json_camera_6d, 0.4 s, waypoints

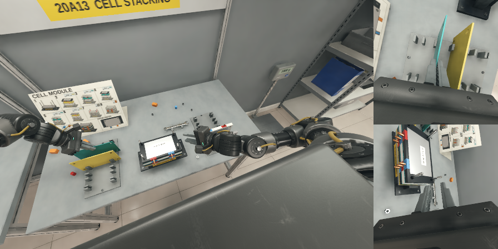R 1 58 624, -73 -6 68, -28 -88 -38, 23. L -490 120 702, 40 41 82, 33 76 -55, 2. Base. Camera 1602, 0 -59 -81
{"right": {"position": [0.001, 0.058, 0.624], "rotation": [-0.623, 0.470, -0.626, -0.280, -0.881, -0.383], "gripper": 0.023}, "left": {"position": [-0.490, 0.120, 0.702], "rotation": [0.852, -0.495, -0.169, 0.335, 0.764, -0.552], "gripper": 0.002}, "base": [0.000, 0.000, 0.000]}

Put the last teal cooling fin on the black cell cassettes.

{"right": {"position": [0.018, 0.037, 0.628], "rotation": [-0.621, 0.434, -0.652, -0.341, -0.899, -0.274], "gripper": 0.023}, "left": {"position": [-0.490, 0.121, 0.704], "rotation": [0.851, -0.497, -0.169, 0.338, 0.765, -0.549], "gripper": 0.000}, "base": [0.000, 0.000, 0.000]}
